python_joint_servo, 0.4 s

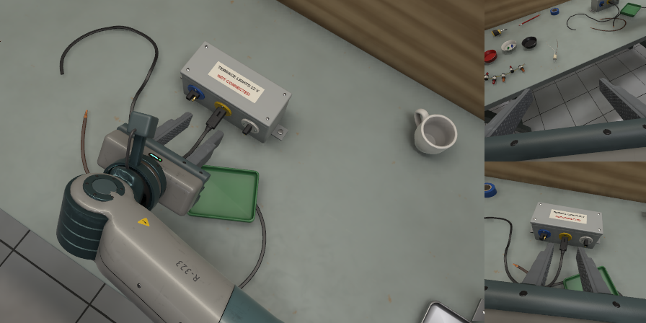R joints 49 92 -62 129 32 -75 -86, 518 -624 915, 56 -50 -66, -68 -73 -2, 44. L joints 54 34 -31 128 -105 86 8, 563 66 1030, 34 -68 -65, -90 -45 -1, 128. Torso joints 640. Camera 247 -586 1564, 31 -13 -94, -21 -98 7
right.servo_j([0.851, 1.607, -1.088, 2.249, 0.559, -1.308, -1.509])
right.gripper.move(0.044)
left.servo_j([0.945, 0.599, -0.549, 2.234, -1.834, 1.507, 0.145])
left.gripper.move(0.128)
torso.move(0.640)

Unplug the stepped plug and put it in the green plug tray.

right.servo_j([0.832, 1.557, -1.098, 2.219, 0.517, -1.352, -1.480])
